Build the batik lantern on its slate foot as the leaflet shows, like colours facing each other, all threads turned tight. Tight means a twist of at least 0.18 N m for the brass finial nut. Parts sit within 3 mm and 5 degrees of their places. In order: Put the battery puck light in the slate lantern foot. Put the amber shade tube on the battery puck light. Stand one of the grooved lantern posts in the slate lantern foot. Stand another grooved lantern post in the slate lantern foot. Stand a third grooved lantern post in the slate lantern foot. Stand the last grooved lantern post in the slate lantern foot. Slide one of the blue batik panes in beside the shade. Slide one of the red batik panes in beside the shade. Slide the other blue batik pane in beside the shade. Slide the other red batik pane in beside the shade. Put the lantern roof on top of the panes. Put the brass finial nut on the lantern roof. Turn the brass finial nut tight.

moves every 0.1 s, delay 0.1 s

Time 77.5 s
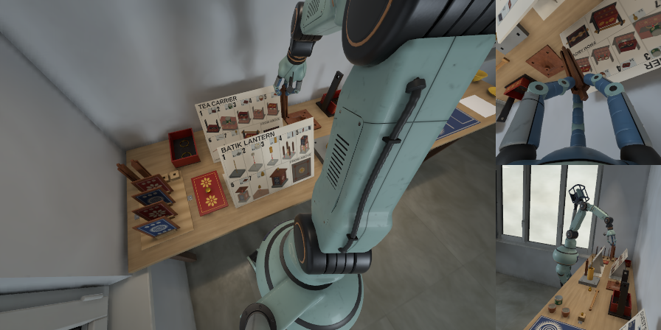C557 R538597404499594533427476564018t500486646i517509651m483509651e535508303 E468557

R564507512501514500500
R564508511501514501500
R565509510500514502500
R564511509499512504500
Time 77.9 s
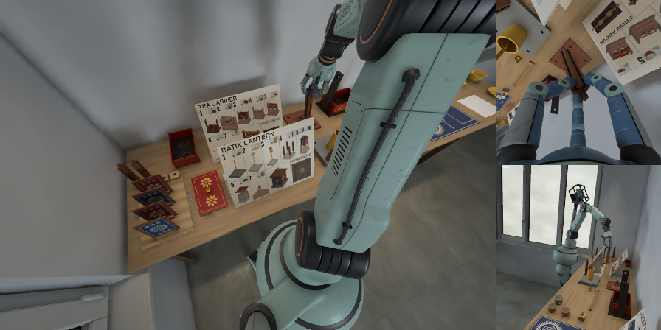C557 R566600409503594533443475578018t500486646i517509651m483509651e543512310 E468557

R564514508499511505500
R563516507500510506500
R562518506500509507500
R560523504500508508500
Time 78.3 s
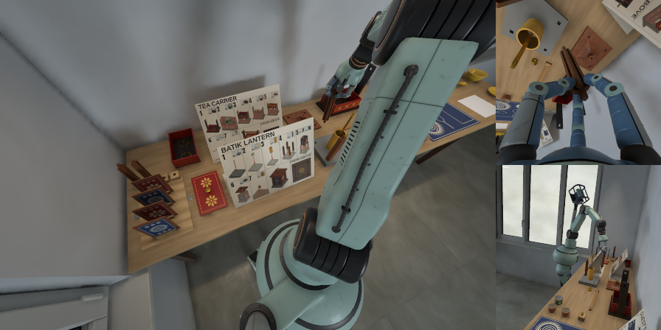C557 R593607412498595531458471586018t500486646i517509651m483509651e557520319 E468557

R557529503500507508500
R547533503500505506500
R536534502500503505500
R522531500500502503500
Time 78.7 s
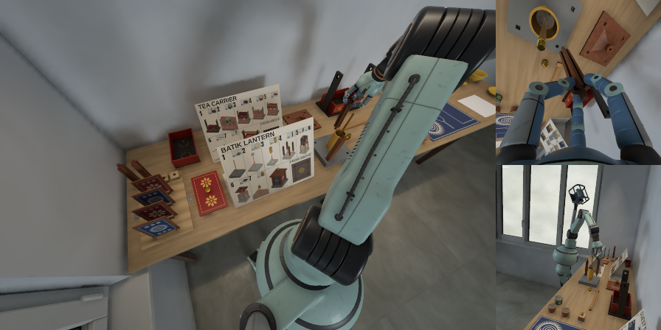C557 R613620413490595531468468589018t500486646i517509651m484509651e573532327 E468557

R512526500500501502500
R506518500
R503512500
R500507500
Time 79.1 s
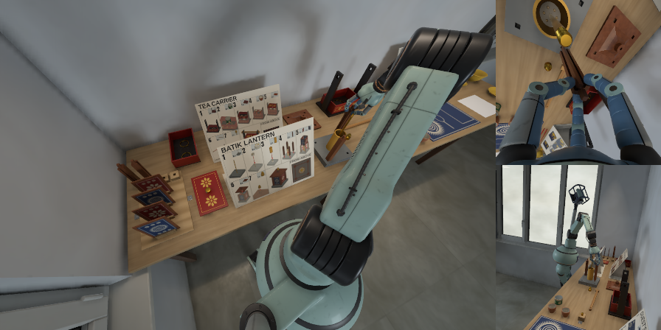C557 R617628413489595531469468589018t500486646i517509651m484509651e577537329 E468557

hold
hold
R500499500
hold
R500502500
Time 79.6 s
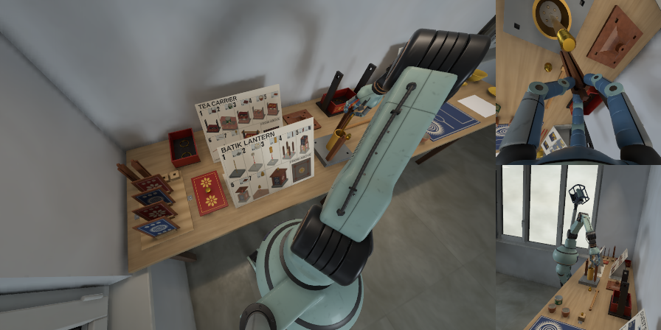C557 R617629413489595531469467589018t500486646i517509651m484509651e577537330 E468557

R500504500
R500505500
R500505500
R500505500
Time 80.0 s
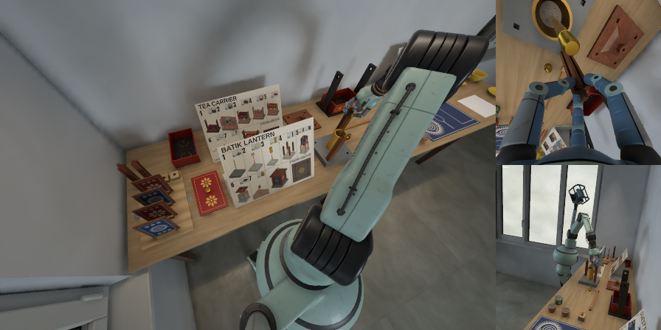C557 R617631413489595531469467589018t500486646i517509651m484509651e577538330 E468557

R500505500501500500500
R500505499
R500505499
R499505499501499500500
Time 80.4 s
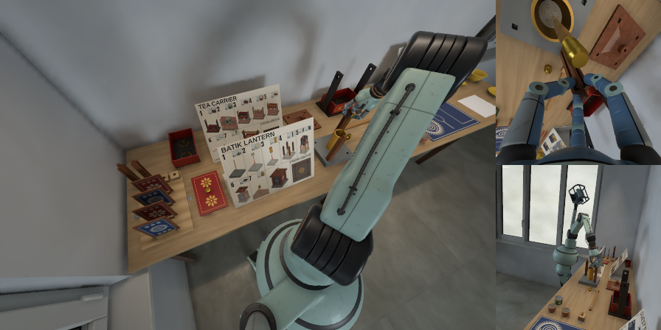C557 R617634413489594531469467589018t500486646i517509651m484509651e577539330 E468557

R499505499
R500505499
R501505499
hold
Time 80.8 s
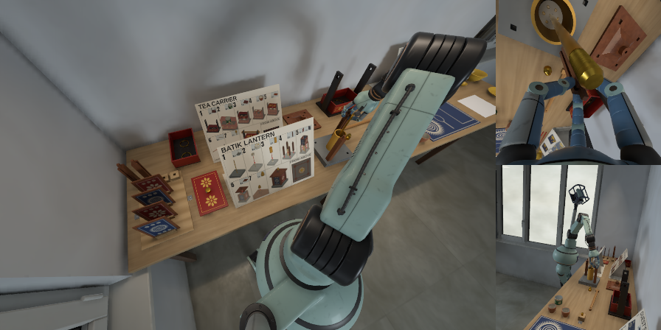C557 R617636413489594532468466588018t500486646i517509651m484509651e578539330 E468557

R500501500
hold
hold
Rt500488500i507504501m493504501
Rt500491497i509505500m491505500
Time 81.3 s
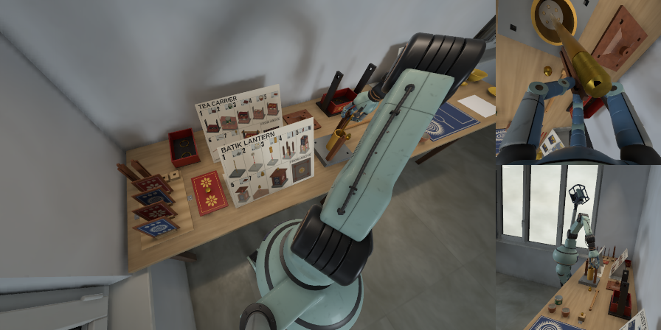C557 R617636413489594532468466589019t500485646i517509651m483509651e578539331 E468557

Rt500491497i507505499m493505499
Rt500493500i507504498m493504498
Rt500496503i503503498m497503498
Rt500499503i501502498m498502498
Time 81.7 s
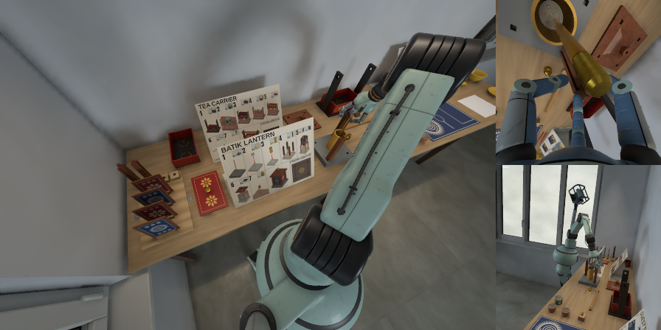C557 R617636413489594532468466588042t500472645i526514649m474514649e578539331 E468557

Ri500501498m500501498
Ri500500498
hold
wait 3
R501490497t500497500
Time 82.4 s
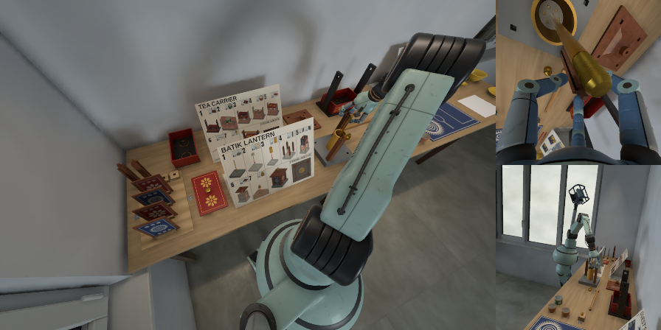C557 R617636413489594532468466588041t500473647i526515647m474515647e578539331 E468557

R502479493
R503469490
R501462488500500499500
R494453487500499498500
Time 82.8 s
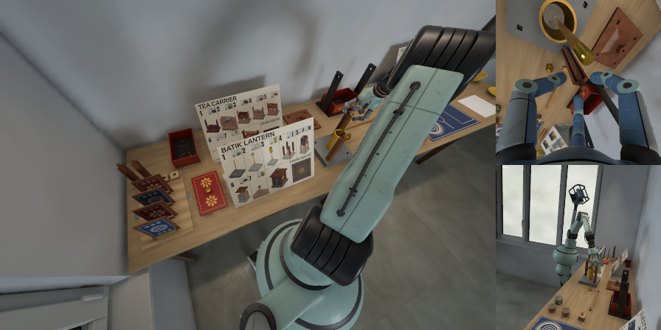C557 R618626410489594532468466588043t500470647i526515647m474515647e575532325 E468557

R484449487500498497500
R471453485499497495500
R460460483499496493500
R452468483499495492500
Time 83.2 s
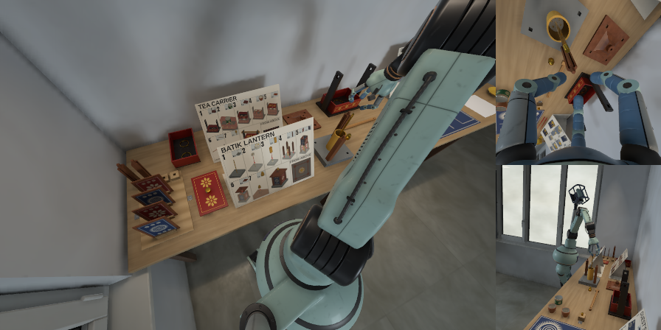C557 R609606403494594532463468587043t500470647i526515647m474515647e563518315 E468557

R446475483499493491500
R443482482498492492500
R441486482498491493500
R441490484499490494500
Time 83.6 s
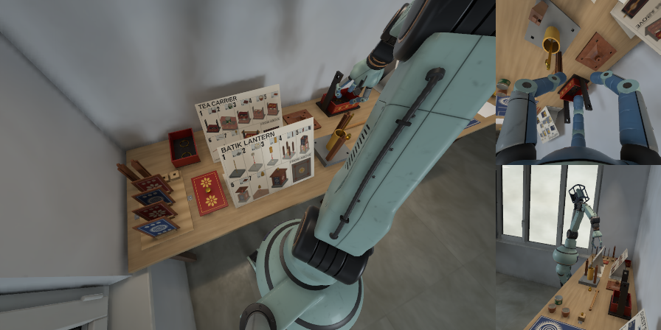C557 R586596395503595531451474583043t500470647i526515647m474515647e546508301 E468557

R439493484499489495500
R440496484499488497500
R440498485499487498500
R440500485498487499500
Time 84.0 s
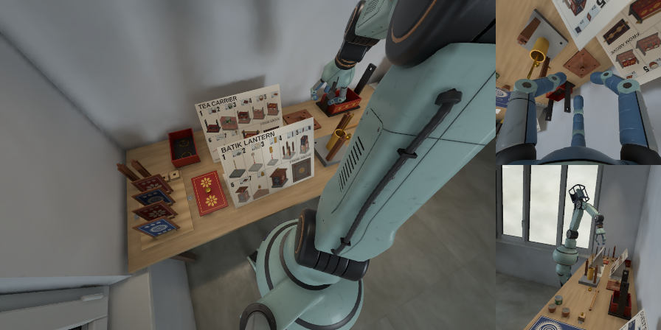C557 R560593388505595532436479574043t500470647i526515647m474515647e537503289 E468557

R440501485498486500500
R441503486499485501500
R440504486499485502500
R439505486499485502500
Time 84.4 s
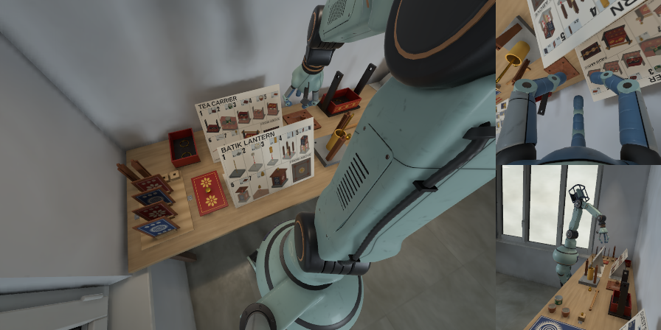C557 R537594382501595531423481561043t500470647i526515647m474515647e534502283 E468557

R440505486499485501500
R439506486499485501500
R438507486499485501500
R440508487500485502500
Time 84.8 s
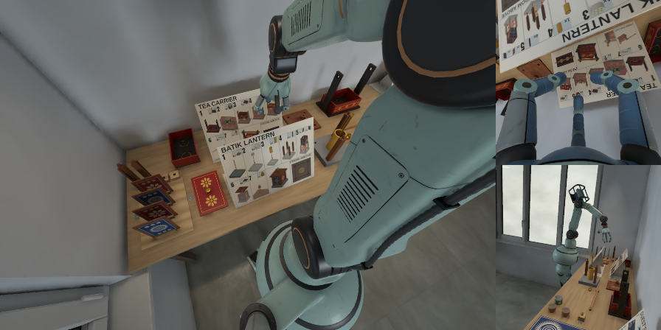C557 R511596376494595529412481543043t500470647i526515647m474515647e532502280 E468557

R440508487500485502500
R439509486500484501500
R439509487500485501500
R439509487500485502500
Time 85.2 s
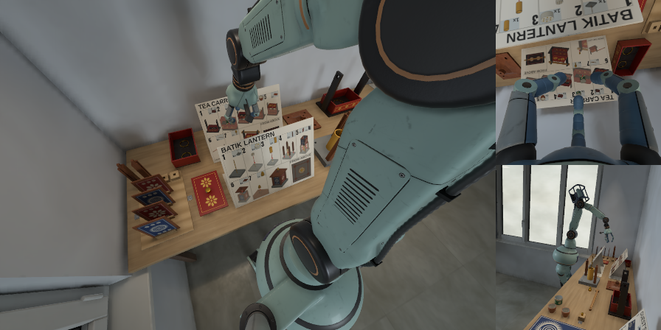C557 R485599370488595528404481522043t500470647i526515647m474515647e528503283 E468557

R438509487500485502500
R439510487500486502500
R439510486500486502500
R440511487499487502500
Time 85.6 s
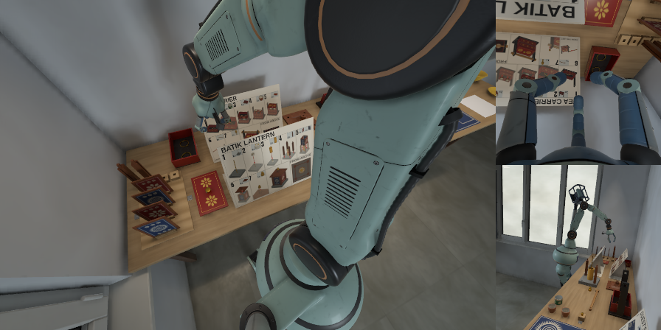C557 R456604363480595524402480499043t500470647i526515647m474515647e518506290 E468557

R440511487498487503500
R439512487496487503500
R440512487495488503500
R439514487493488502500
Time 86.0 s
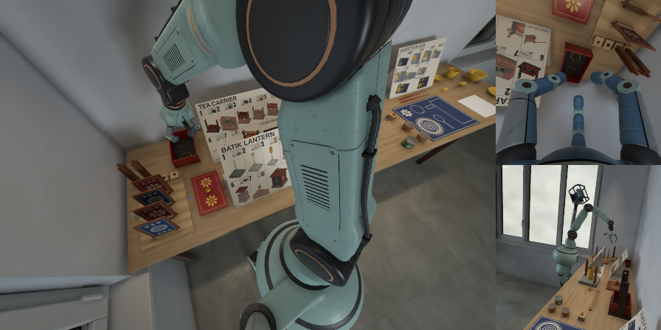C557 R430608356474595517404477481043t500470647i526515647m474515647e504513297 E468557

R440515488492489502500
R441517488492490502500
R442519488491490502500
R447520489491492501500
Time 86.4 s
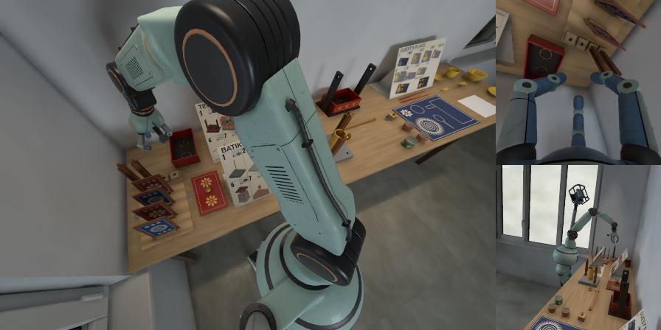C557 R404614350472596502409473469043t500470647i526515647m474515647e487526305 E468557

R457520492492494500500
R471518495495496501500
R484514497497498501500
R493508498
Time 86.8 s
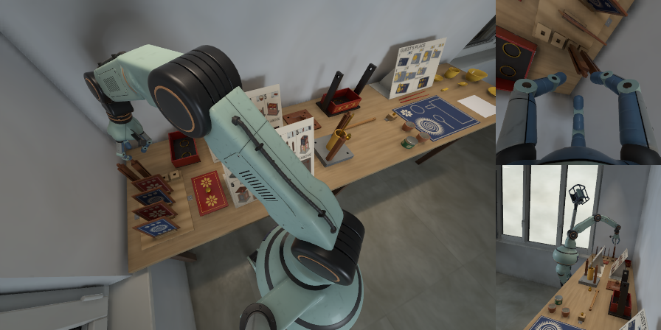C557 R389622346472596490411471465043t500470647i526515647m474515647e476538309 E468557

R497505500
hold
R500501500
hold
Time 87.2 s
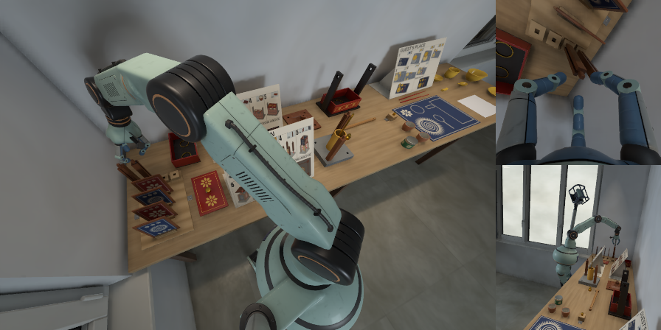C557 R387623346472595489411470465043t500470647i526515647m474515647e475539310 E468557

hold
R499505500
R498511499499500500500
R496519498
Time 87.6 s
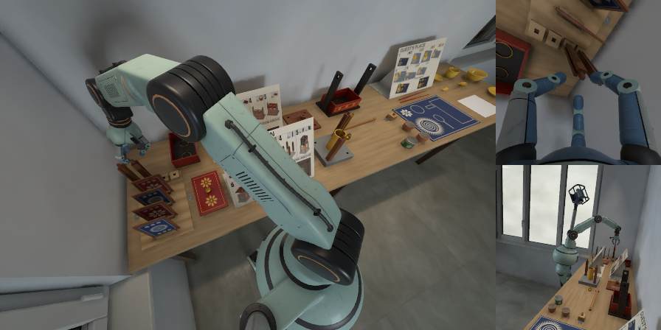C557 R387626346472595489411470465043t500470647i526515647m474515647e475540310 E468557

R495523497
R494523497
R495520497
R496514499
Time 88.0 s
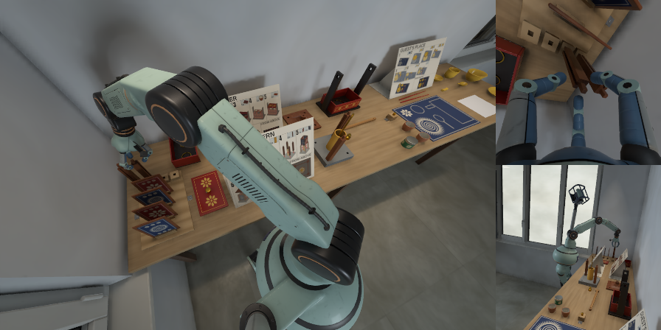C557 R385634345472595488411470465043t500470647i526515647m474515647e472544311 E468557

R498508499
R499503500
hold
hold
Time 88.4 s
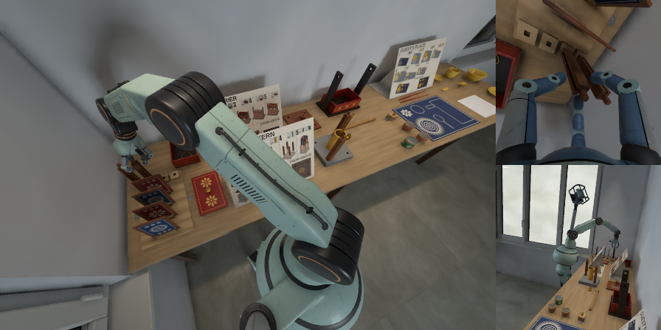C557 R384637345472595489411470465043t500470647i526515647m474515647e471546311 E468557

Rt500509500i491495500m508495500
Rt500513501i493496502m507496502
Rt500512500i493496501m507496501
Ri493496501m507496501
Ri492495499m509495499
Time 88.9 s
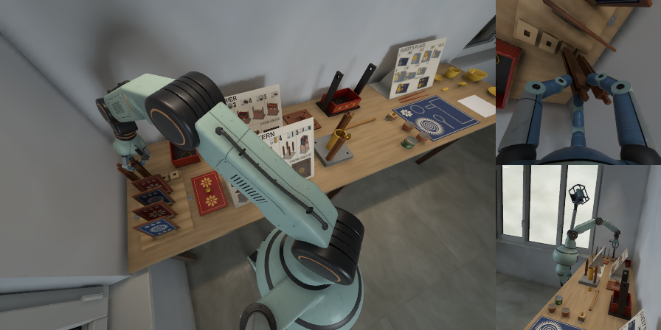C557 R384637345472595489411470465024t500483647i519511648m481511649e471546311 E468557

Ri492495500m509495499
Ri491496499m510494498
Rt500503499i489497498m511494497
Ri487497496m511495496
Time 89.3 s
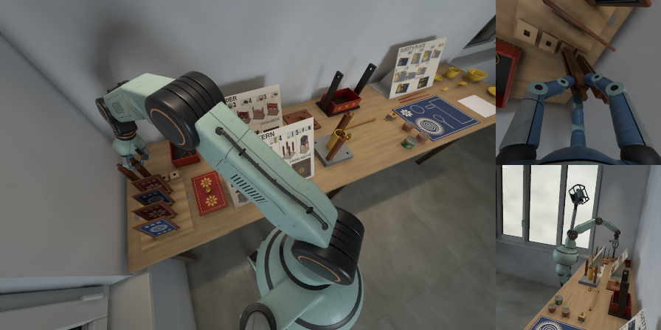C557 R384637345472595489411470465020t500483647i517508651m484508651e471546311 E468557

Rt500505498m511496496
Ri488497496
hold
R500501500
R500497500
R500491500
R500483500
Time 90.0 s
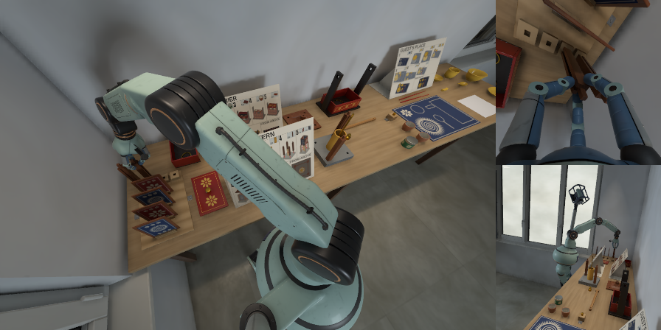C557 R384635345472595489411470465019t500485647i517508651m483508651e471545311 E468557

R500478500
R500478500
R500482500
R500491500
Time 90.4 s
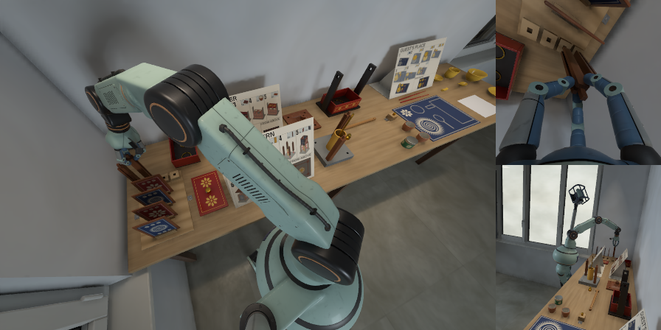C557 R384627345472595489411470465019t500485647i517508651m483508651e473542310 E468557

hold
hold
R502491501
R505482503501500501500
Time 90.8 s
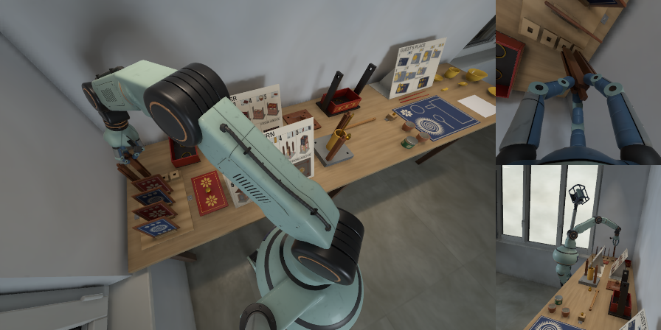C557 R384625345472595489411470465019t500485647i517508651m483508651e473542309 E468557

R510476507503502501500
R518474511504503501500
R530472517506506501500
R541470522509508500500
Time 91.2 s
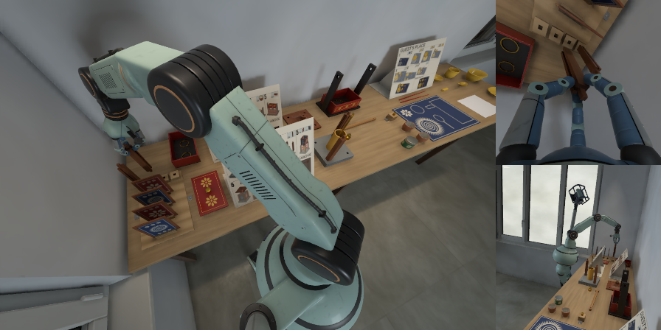C557 R392614350470595496410470468019t500485647i517508651m483508651e481532307 E468557

R548471526510510500500
R551476526509511499500
R553479527508512499500
R553481526507513498500
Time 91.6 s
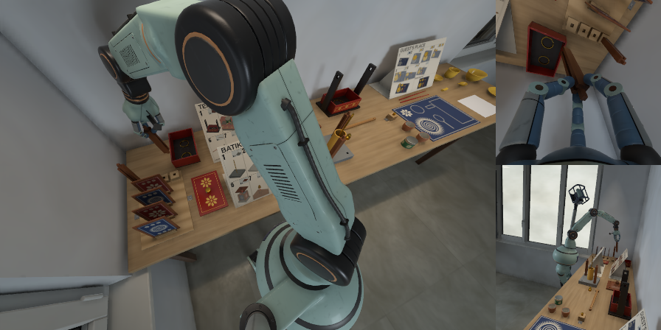C557 R411604360470595511406473477019t500485647i517508651m483508651e493521304 E468557

R554483525505514498500
R555485525503514498500
R556486525502515499500
R556487524500515499500
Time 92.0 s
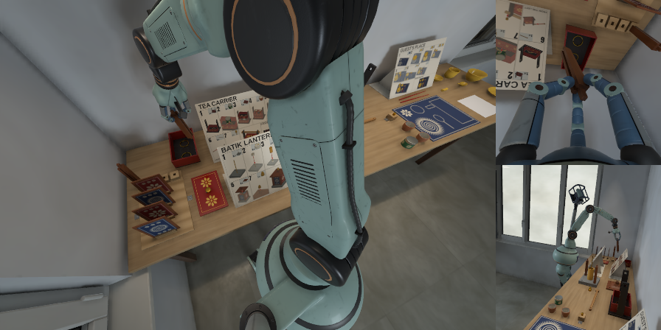C557 R437596373475594524403475498019t500485647i517508651m483508651e510511298 E468557

R557487523499515499500
R556488522499516499500
R558489521499517500500
R558490520499517500500
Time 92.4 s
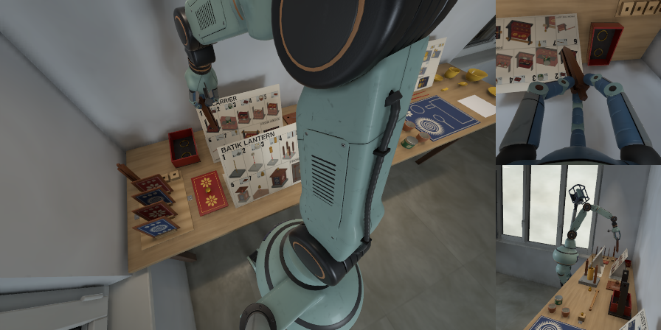C557 R462591382481594528405475520019t500485647i517508651m483508651e519507296 E468557

R559490519499517500500
R558491517499516500500
R560492517499516500500
R560493516499517500500
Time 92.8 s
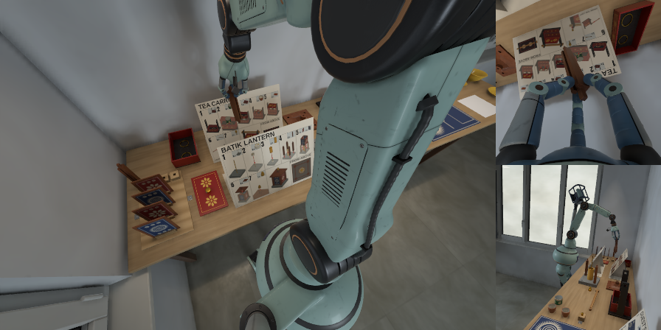C557 R485588389486594530412474541019t500485647i517508651m483508651e525506294 E468557

R560494515499517500500
R560495514499517500500
R562497513500516500500
R561499512500515500500
